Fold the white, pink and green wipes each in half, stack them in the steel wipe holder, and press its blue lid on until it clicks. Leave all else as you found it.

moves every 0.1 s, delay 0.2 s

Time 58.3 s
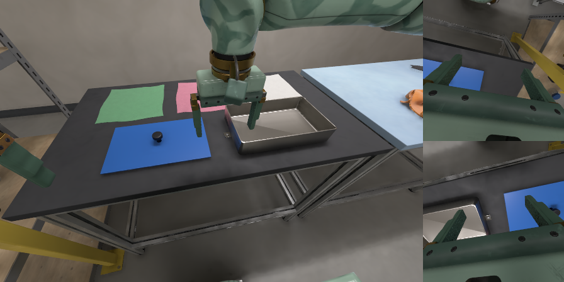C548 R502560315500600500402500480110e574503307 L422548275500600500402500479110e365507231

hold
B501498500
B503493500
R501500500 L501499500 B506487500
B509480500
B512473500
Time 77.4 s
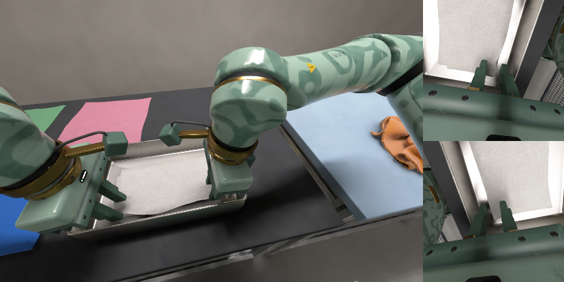C548 R494575286483598497481500598024e572523313 L450574278517599503519500402024e373540260

R500496499 L500497499
R500483499500499500500 L500484499
R500469500500499500516 L500470501500500500516
R499461504 L499461506
R497463512500500500510 L497463513500500500509e505480505
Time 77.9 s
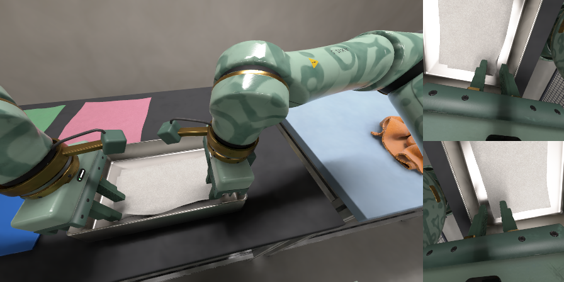C548 R494573286483598496480500598024e573521312 L450571277517599503519500402024e373539261

R492475527 L493476528
R488490539500501500500 L489491541500501500500
R487499545 L487498547
R487500545501502500500 L487500547501501501500
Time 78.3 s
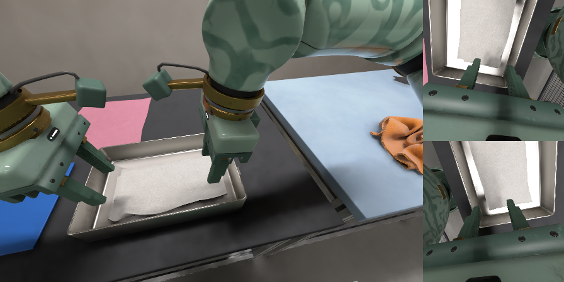C548 R493559292482598496480500598048e573514311 L449558284517598503519500402048e375531263

R487499544501502500500 L487500547501502501500
R486499544501502500500 L487500546
R486500544501502500500 L486500547501501500500
R487500543501502500500 L487501546501501501500
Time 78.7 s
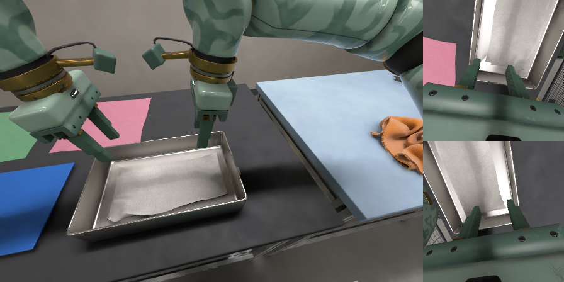C548 R487558311483598496482501598048e569514311 L444557303517598502517499401048e377528265

R488500542 L487501545501501501500
R487502542501502500500 L488502544501501501500
R487507541 L488507543501501501500
R487513541 L487513543501501501500
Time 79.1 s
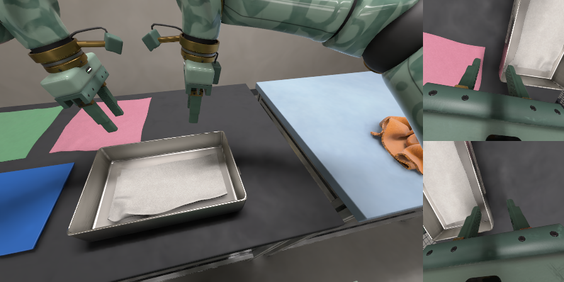C548 R481558330483598497484501599048e560513312 L439557323518598501515499401048e383525270

R488519540501501500500 L488519543
R488523540 L488524542501501500500
R488527540502501500500 L488527541
R489528537 L489527538502501501500
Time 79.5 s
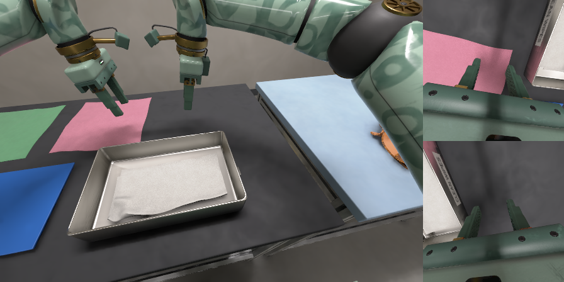C548 R477561345483599497486501599048e548516313 L434560339518598501514499401048e392524278

R493518522501501500500 L494518524
R497506508 L497507509
L499500500501500501500
hold
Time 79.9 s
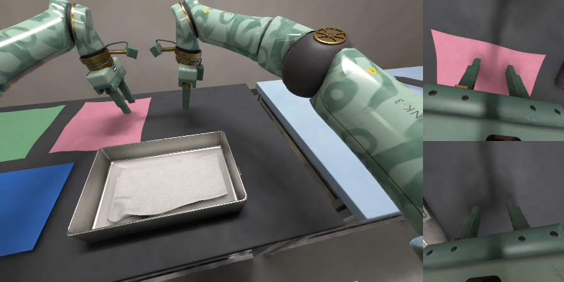C548 R472572361483599497487501599048e533523311 L430571356518598502512499401048e404528284

R500501500
hold
hold
B500504500
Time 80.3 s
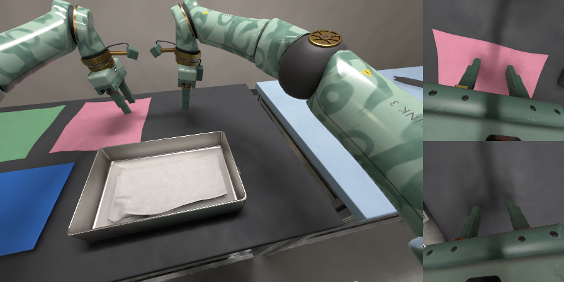C548 R472573361483599498488500599048e533523312 L430571356517598502512500401048e405528285

B501514500
B503529500
B505542500
B506552500
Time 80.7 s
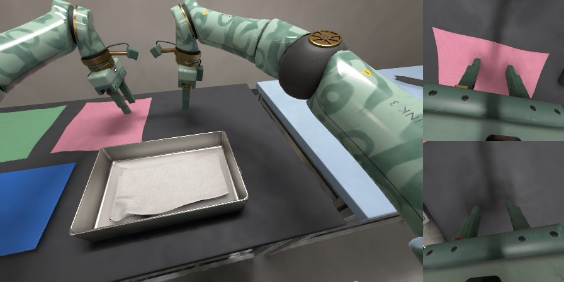C548 R471573361483599498488500599048e532523312 L430571356517599502512500401048e403528285

B506557500
B506558500
B506554500
B505546500
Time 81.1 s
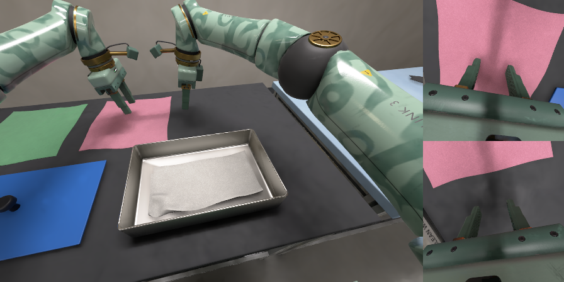C548 R472573361483599498488500599048e533523312 L430571356517598502512500401048e404528285

B504534500
B502519500
hold
hold
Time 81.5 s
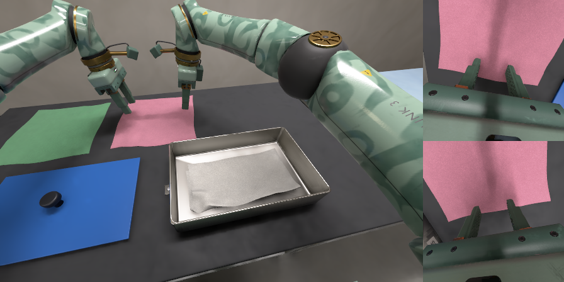C548 R472573361484599498488500599048e533523312 L430572356518598502512500401048e405528285

hold
hold
R500502499 L499502498
R500511495 L499510495500499500500
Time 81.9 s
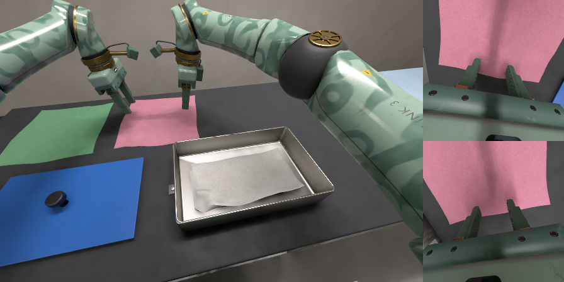C548 R472573361483599498488500599048e532523312 L430571356517598502512500401048e404528285

R499520493500499501500 L498520494
R499523495 L499523495
R499520498 L501521498
R499514499 L502514499
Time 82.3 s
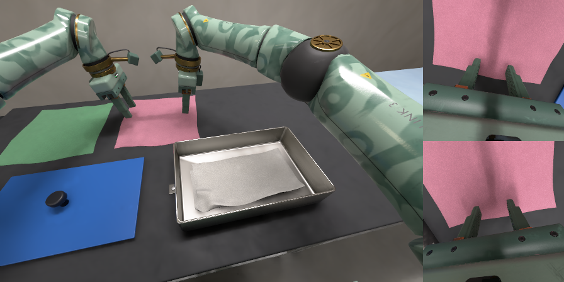C548 R471576360483599498487500599048e535526313 L429575355517598502513500401048e402531284

R499509499 L501509499
R499507499 L501506499
R499508499 L501508500
R499509499
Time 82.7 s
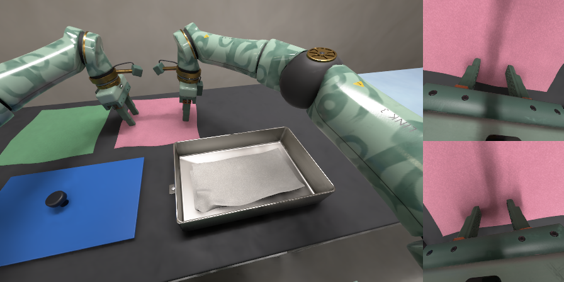C548 R471584360482598498487500599048e536529314 L429582355517598503513500401047e401534284

L501509500
hold
L502510500
hold
hold
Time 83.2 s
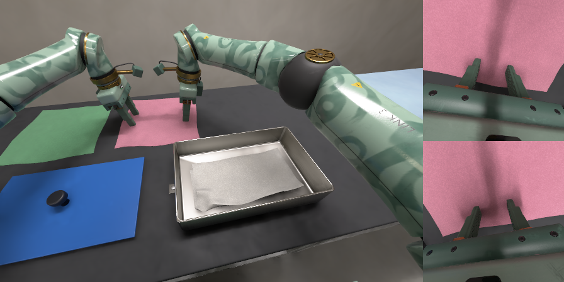C548 R471584360482598498487500599048e535530314 L429582355517599502513500401047e401535285

R498510499500500499496 L501510500500500499497
R498510499500500499490 L501509500500500499490
R498509500500500500500
R499509502500500501490 L501510502500500500490
R498509502
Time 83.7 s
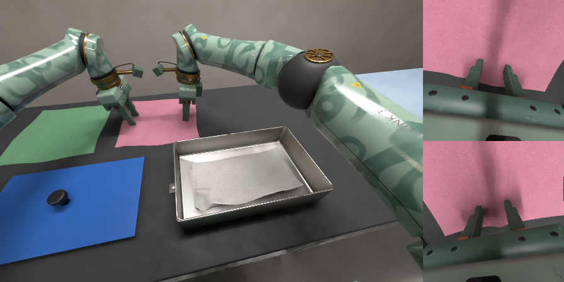C547 R471584360483599498487500599039e535530314 L429582355517598502513500401038e401535285

R498509502500500500490 L499509502500500500490
R499510502500500500490 L500509502500500499490
R499509503500500500490 L500509503500500500490
R499509503500500500490 L499509503500500500490
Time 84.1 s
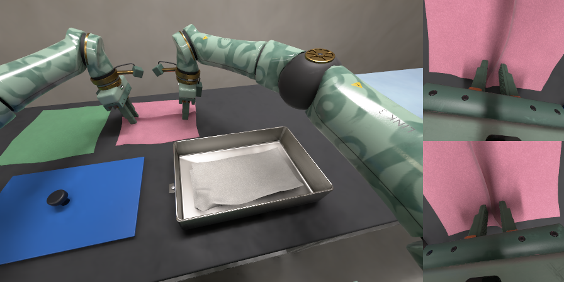C547 R470584360483598498487500599022e535530314 L430582355517599502513500401021e401535285

R499508503500500500493 L499508503500500500493
R499507503500500500493 L499506502500500500494
R500505503 L500505502500500500495
L499504502
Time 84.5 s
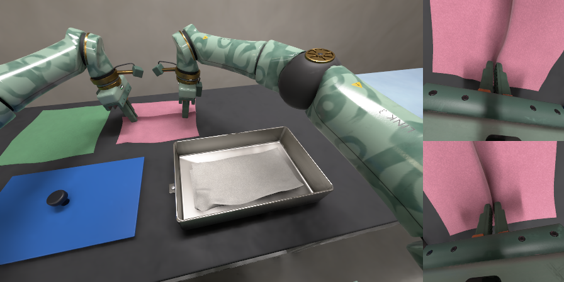C547 R470584360483598498487500599006e535530314 L430582355517599502513500401004e401535285

R499504502
hold
hold
R499504502500500500495
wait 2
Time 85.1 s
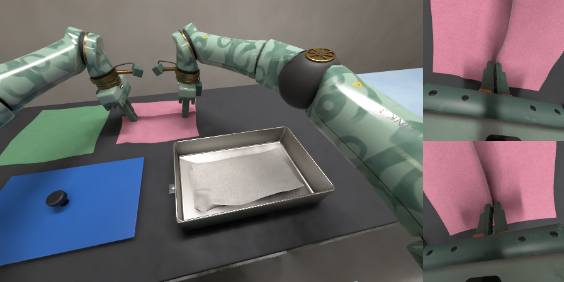C548 R470584359483598498487500599006e535529314 L430582355517598502513500401002e401534284

hold
R500490501 L498489501
R500475500501501500500 L498474500500501500500
R501461496 L499461496
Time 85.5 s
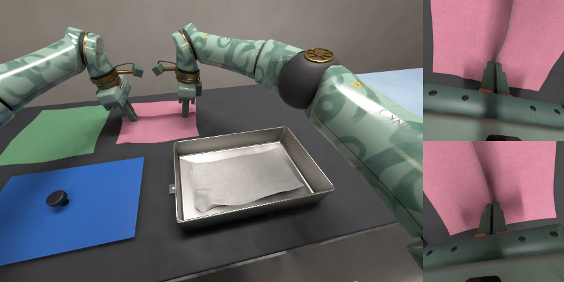C548 R470584359483599497487500599002e535529314 L430582355517598502513500401002e401534284

R502456491 L501456492
R502454488 L501454489
R502455485 L501455485
R503458481 L502458481
